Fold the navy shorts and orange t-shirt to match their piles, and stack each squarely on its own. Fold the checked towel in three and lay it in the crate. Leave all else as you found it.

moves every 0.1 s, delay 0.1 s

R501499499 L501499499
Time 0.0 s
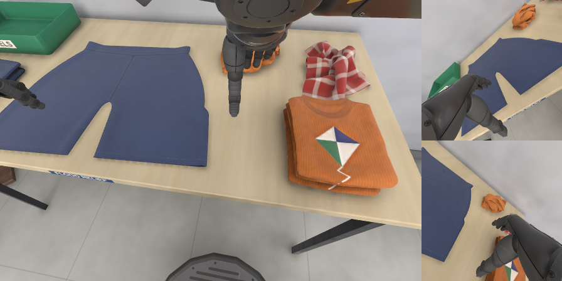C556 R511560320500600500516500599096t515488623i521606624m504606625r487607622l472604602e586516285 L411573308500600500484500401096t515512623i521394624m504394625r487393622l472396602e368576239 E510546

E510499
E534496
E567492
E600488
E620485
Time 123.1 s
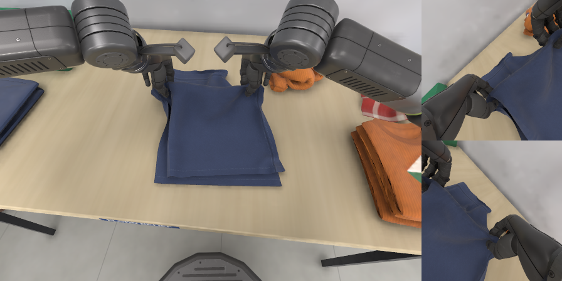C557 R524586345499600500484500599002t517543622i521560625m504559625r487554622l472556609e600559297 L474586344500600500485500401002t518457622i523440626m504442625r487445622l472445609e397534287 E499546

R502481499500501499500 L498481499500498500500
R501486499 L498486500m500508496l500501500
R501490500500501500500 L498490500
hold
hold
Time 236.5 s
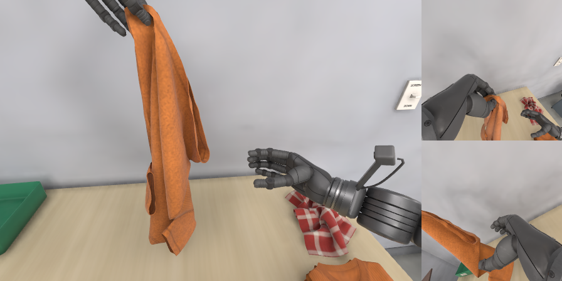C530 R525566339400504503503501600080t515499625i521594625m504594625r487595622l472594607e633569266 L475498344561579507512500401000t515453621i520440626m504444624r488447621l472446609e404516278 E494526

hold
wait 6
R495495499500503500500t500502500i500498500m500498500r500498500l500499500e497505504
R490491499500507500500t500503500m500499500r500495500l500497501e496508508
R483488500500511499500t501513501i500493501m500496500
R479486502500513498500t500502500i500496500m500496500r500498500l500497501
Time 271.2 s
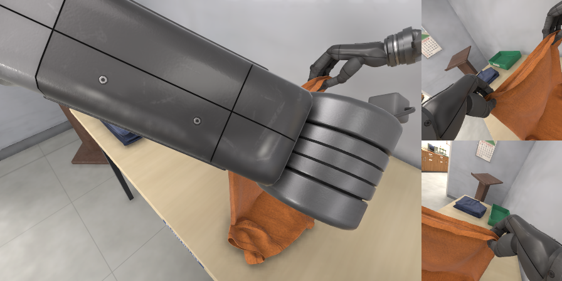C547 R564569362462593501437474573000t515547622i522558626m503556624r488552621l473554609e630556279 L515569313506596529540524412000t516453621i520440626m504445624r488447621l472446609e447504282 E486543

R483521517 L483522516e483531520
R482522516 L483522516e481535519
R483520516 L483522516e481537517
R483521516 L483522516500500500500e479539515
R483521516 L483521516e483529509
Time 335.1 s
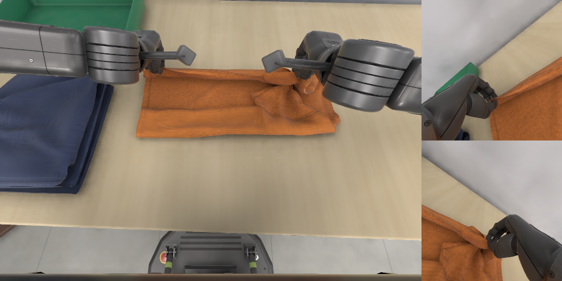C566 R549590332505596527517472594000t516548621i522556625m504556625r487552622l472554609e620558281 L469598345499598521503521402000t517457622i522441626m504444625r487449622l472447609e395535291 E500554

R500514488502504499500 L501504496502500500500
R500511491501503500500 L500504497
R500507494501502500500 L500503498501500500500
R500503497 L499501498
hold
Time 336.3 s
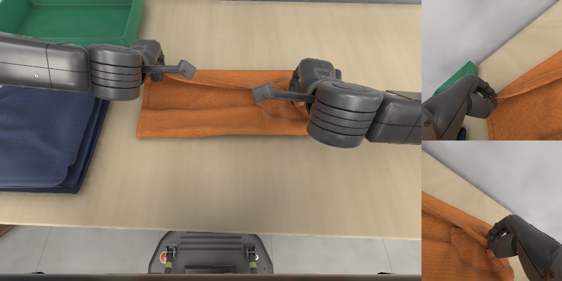C566 R549598326507596527523472593000t516548621i522556625m504556625r487552622l472554609e619563281 L469602342499597523503523403000t517457622i522441626m504444625r487449622l472447609e395537291 E500554

R499500491494500502500t499483503i499508500m500509500r500509500l500509500 L500500491t498513502i499495499m500491500r500488500l501491500
R498499490494500501500t499487504i499502500m500503501r500506500l500506500 L500498489t498509502i499500499m500497500r500493500l501494500
R498498490494500501500t500482503i500508500m500508500r500508500l500508500 L500497489498500500500t498515502i500493500m500492500r500491500l501493500
R498497490495500501500t500493501i500502500m500502500r500504500l501504500 L500497490497500500500t499506501i500497501m500498501r500497500l500495500
R498496490495500501500t500492500i500508500m500507500r500509500l501508500e500494501 L500497490496500500500t500509500i500492500m500492500r500492500l500492500
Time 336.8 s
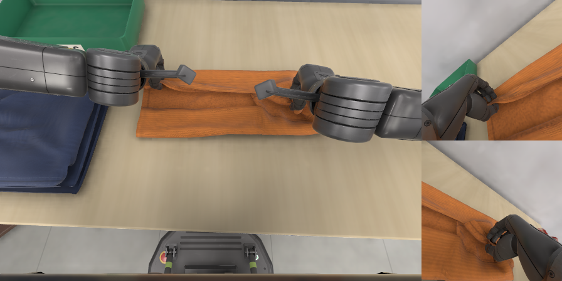C566 R549599321504599516524483596013t515533624i521561625m504561625r487560622l472562609e619563281 L469602338499598520503520402012t515467624i521440625m504439625r487439622l473439609e395537291 E500554

R498495491495500502500t500500499i500501500m500501500r500502500l500502500 L500496490496500500500t500501500i500498500m500498500r500498500l500496500
R499493494494500502500t500495500i500506500m500506500r500507500l500507500 L500493493496500500500t500506500i500493500m500494500r500493500l500492500
R500492496494499501500t500499500i500502500m500502500r500502500l500502500 L500491495496500500500t500502500i500498500m500498500r500498500l500497500
R500490497496499501500t500494500i500506500m500506500r500506500l500506500 L500489497497500500500t500505500i500495500m500495500r500495500l500494500
R500489497497499501500 L500489498498500499500i500497500
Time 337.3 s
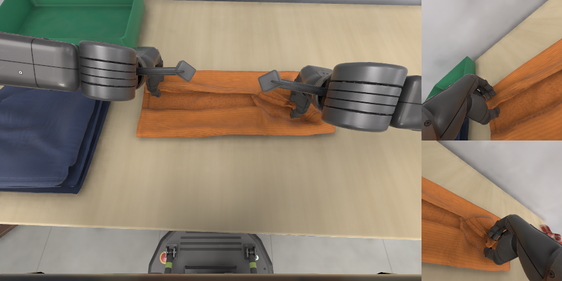C565 R548597317501600505523494597028t515526624i521568625m504568625r487569622l473571610e619560281 L469599334499599512503512401029t515475624i521431625m504431625r487430622l473429610e394534290 E500554

R500488498497499501500 L500488498498500500500e498490497
R500488499497499500500r500502500l500502500 L499488499t500502500
R500489500498499500500i500501500 L500489499499500500500i500499500r500499500
R499490500498499500500 L500490499
R499493499 L500493499499500500500
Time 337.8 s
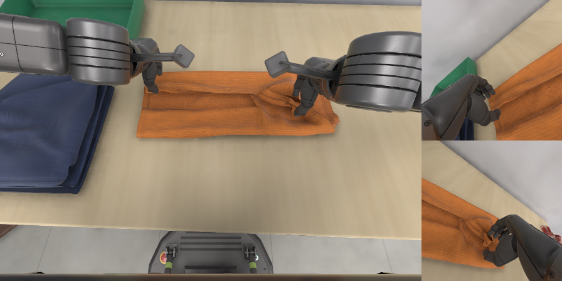C565 R548592317501600501522499598035t515522624i521572625m504572625r487573622l472575610e620557282 L469595334500600510503510401035t515478624i521428625m504428625r487428622l473425610e394531289 E500554

hold
hold
hold
hold
R507495503500499500500 L496494501
R515490507500497500500t500499500m500501500 L493489503499500500500t500501500m500499500l500499500
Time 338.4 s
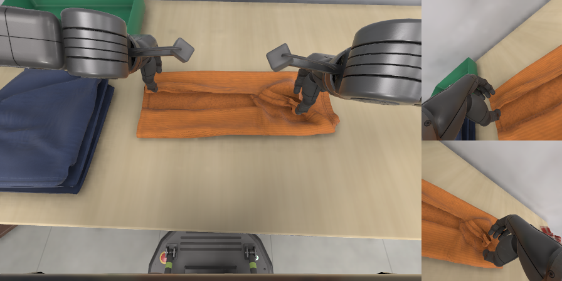C565 R548590317501600500521500598036t515522624i521572625m504572625r487573622l472575610e619557282 L469593334500600509503509400036t515479624i521428625m504428625r487427622l473425610e394530289 E500554

R523483511501496501500 L489483505498500500500
R528479514500496501500i500501500m500501500r500501500l500501500 L487480506498500500500i500499500m500499500r500499500
R532477516500495500500t500499500m500501500 L484477507498500500500m500499500
R532477517500495500500t500499500 L485477506497500500500t500501500i500499500l500499500e491490487
R532477517501495500500 L484477507497500499500
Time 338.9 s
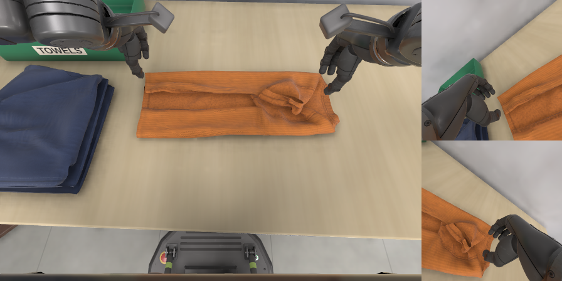C565 R562581324500600499513501599038t515521624i521573625m504573625r487574622l472576610e628553271 L462584337500600505503505400037t515479624i521427625m504427625r487426622l473425610e389528284 E500554

R531478516501495500500t500499500i500501500m500501500r500501500l500501500 L485478507498500500500i500499500m500499500r500499500
R529479514501495499500 L486480507498500500500
R525482512500496499500 L488483505498500500500
R519486509500497500500 L490487503
R513490506 L493490502499500500500
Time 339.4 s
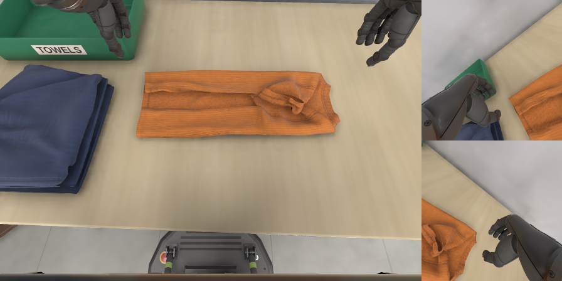C565 R576571332500600500505500600039t515520624i521574625m504574625r487575622l472576610e633550261 L455573340500600501503501400039t515480624i521426625m504426625r487425622l473424610e386524278 E500554

R506494503 L496494501
Re501495498
hold
hold
hold
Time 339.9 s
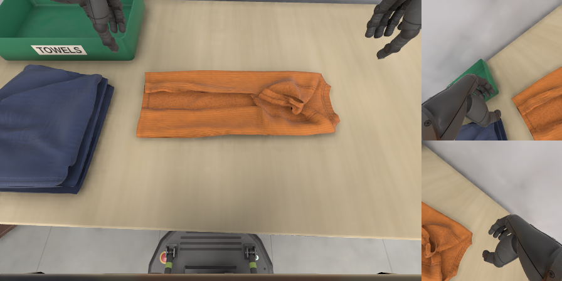C565 R579569334500600500504500600039t515520624i521574625m504574625r487575622l472576610e633548260 L454572341500600500503500400039t515480624i521426625m504426625r487425622l473424610e385524277 E500554

R493500499499501500500
R486500500498503500500
R477501501496506501500
R471503501495508501500
R469506501494509501500
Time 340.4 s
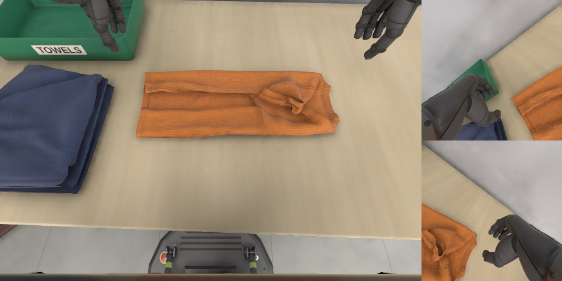C565 R571570334499600495512505599039t515520624i521574625m504574625r487575622l472576610e629548269 L454572341500600500503500400039t515480624i521426625m504426625r487425622l473424610e385524277 E500554

R470509501494509502500
R472511501494510502500
R473514500493510502500
R475517500493510502500
R476519500493511502500
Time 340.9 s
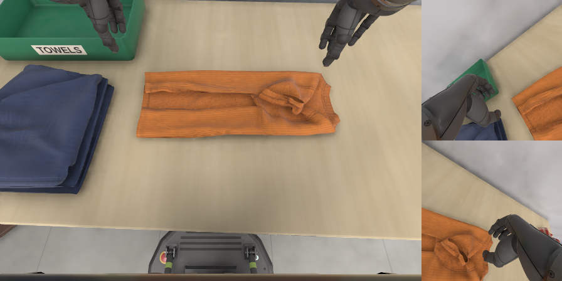C565 R557576334494599485527516595039t515520624i521574625m504574625r487575622l472576610e621549281 L454572341500600500503500400039t515480624i521426625m504426625r487425622l473424610e385524277 E500554

R478522500493511502500e483499518
R481523499493511502500e486497514
R485525497495508501500e490503510
R488526496
R492526495
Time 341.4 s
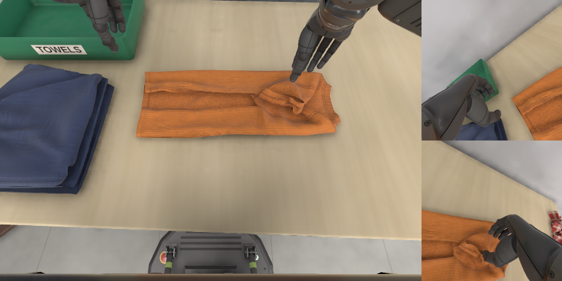C566 R547589333488596475542528586039t515520624i521574625m504574625r487575622l472576610e613550289 L454572341500600500503500400039t515480624i521426625m504426625r487425622l473424610e385524277 E500554

R495522494
R497517495
R498511496
R499505498
hold
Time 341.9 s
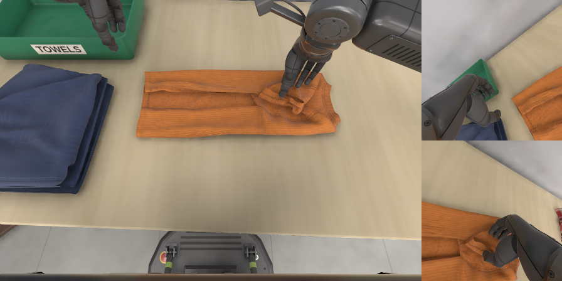C566 R545598331488596475542528586040t515520624i521574625m504574625r487575622l472576610e612555290 L454571340500600500503500400039t515480624i521426625m504426625r487425622l473424610e385524277 E500554

hold
R500499499
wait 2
R499501498
R498503496
R497503493
R495503490
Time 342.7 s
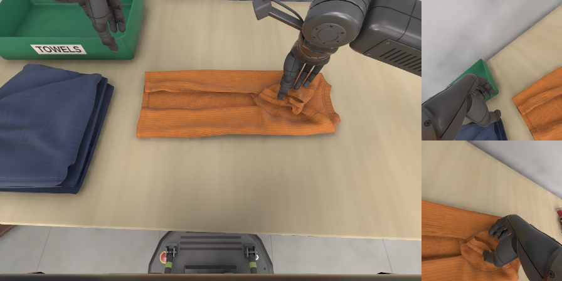C566 R544599331488596475542527586040t515520624i521574625m504574625r487575622l472576610e612556290 L454571341500600500503500400039t515480624i521426625m504426625r487425622l473424610e385524277 E500554

R494502488
R495500488
R495499488
R495499488
R495500487
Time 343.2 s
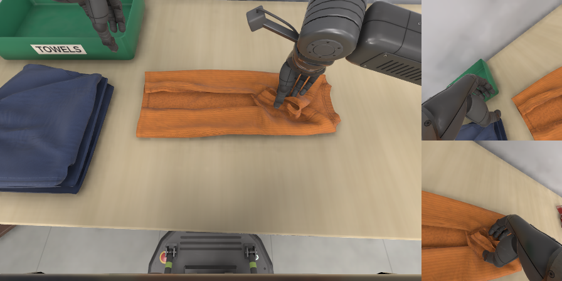C566 R541600325488596475542527587040t515520624i521574625m504574625r487575622l472576610e611557290 L454571341500600500503500400039t515480624i521426625m504426625r487425622l473424610e385524277 E500554

R495499487
R494499488e498495502
R495499489e498492502
R495499488e498492502
R495499488e498493502
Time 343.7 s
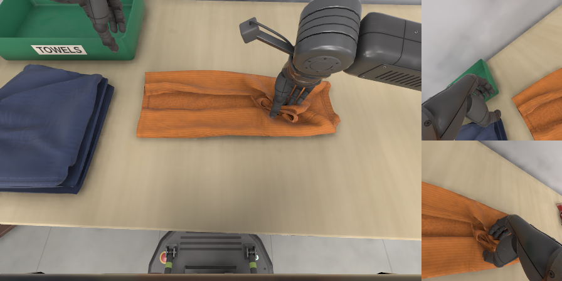C565 R539601319488596475542527586040t515520624i521574625m504574625r487575622l472576610e610556291 L454572341500600500503500400039t515480624i521426625m504426625r487425622l473424610e385524277 E500554

R494499488e497492503
R494499488e497492503
R494499488e497493503
R495498488e497492503
R495496488e497491503
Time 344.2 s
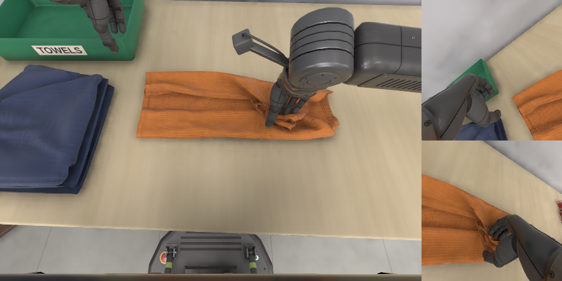C565 R536601313488596475542527586040t515520624i521574625m504574625r487575622l472576610e609552293 L454572341500600500503500400039t515480624i521426625m504426625r487425622l473424610e385524277 E500554

R496494489e497490503
R497491491e497488502
R497490493e498487502
R498487496
R500487497
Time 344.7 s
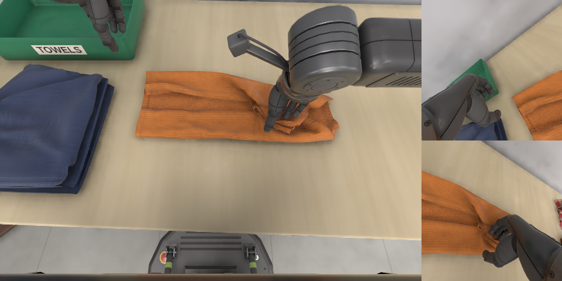C565 R534597309488596475542527586040t515520624i521574625m504574625r487575622l472576610e608546294 L454572341500600500503500400039t515480624i521426625m504426625r487425622l473424610e385524277 E500554

R501486498e499490499
R501486499e501486498
R501486499e502484497
R501487498e502486497
R502488499e502490497
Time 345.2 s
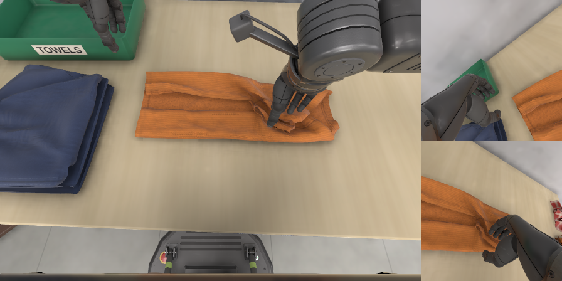C565 R534590309488596475542527586040t515520624i521574625m504574625r487575622l472576610e608540293 L454572341500600500503500400039t515480624i521426625m504426625r487425622l473424610e385524277 E500554

R502489499
R501492499
R501494499
hold
hold
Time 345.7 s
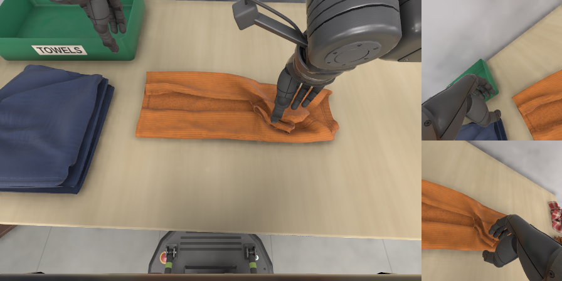C565 R534586308488596475542527586040t515520624i521574625m504574625r487575622l472576610e608537292 L454572341500600500503500400039t515480624i521426625m504426625r487425622l473424610e385524277 E500554

hold
hold
R507494502502498499500
R515488505504495499500
R524482510506491498500
R530479513507489498500
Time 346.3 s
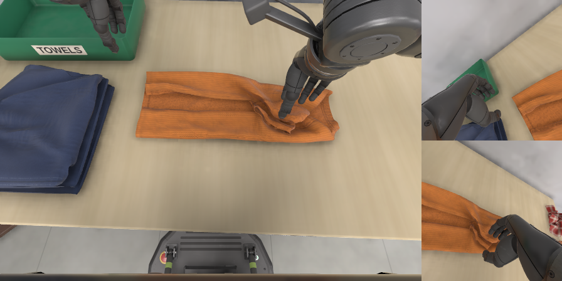C565 R539583310490597478538524589040t515520624i521574625m504574625r487575622l472576610e611536290 L454572341500600500503500400039t515480624i521426625m504426625r487425622l473424610e385524277 E500554

R533480516508488497500
R534483517509488497500
R535486519508489497500
R536488520506490498500
R535491521505491499500
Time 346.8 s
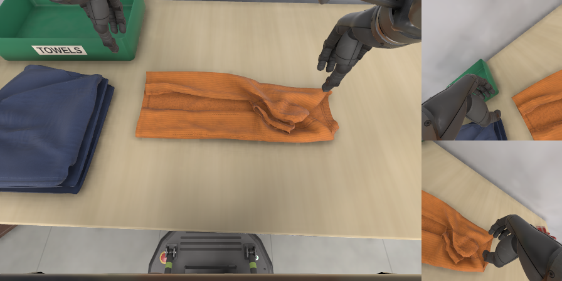C565 R556575321498600491519510598040t515520624i521574625m504574625r487575622l472576610e625537275 L454572341500600500503500400039t515480624i521426625m504426625r487425622l473424610e385524277 E500554

R535492522505492499500
R531494521505493499500
R527495519505494500500
R520497514503495500500
R514498509502497499500e504498491
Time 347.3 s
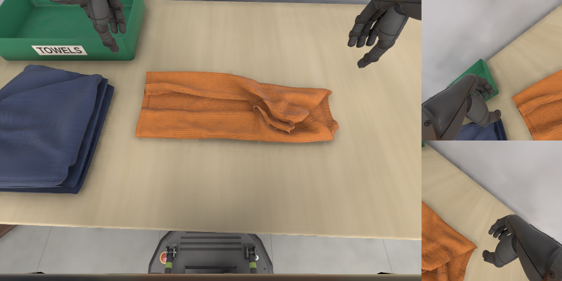C565 R573572332500600498506502600040t515520624i521574625m504574625r487575622l472576610e632542262 L454572341500600500503500400039t515480624i521426625m504426625r487425622l473424610e385524277 E500554

R507499504e502497495
R502498500501499500500e501499497
R499499499e500502500
hold
hold
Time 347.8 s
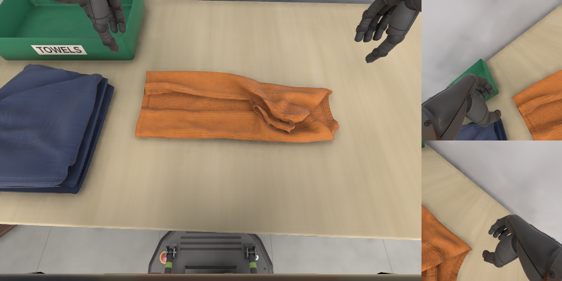C565 R575572334500600500503500600040t515520624i521574625m504574625r487575622l472576610e633541259 L454572341500600500503500400039t515480624i521426625m504426625r487425622l473424610e385524277 E500554

R494500498t500499500
R489502495
R483505493
R478507492l500501500
R476509493
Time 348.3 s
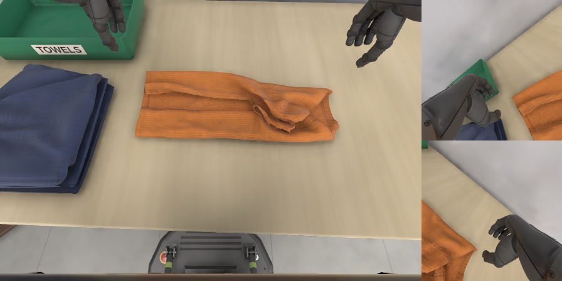C565 R570573332500600500503500600040t514519624i521574625m504574625r487575622l472576610e632541261 L454572341500600500503500400039t515480624i521426625m504426625r487425622l473424610e385524277 E500554

R476511492
R477513492
R478513492i500501500m500501500r500501500
R480514493
R480515493e490499515
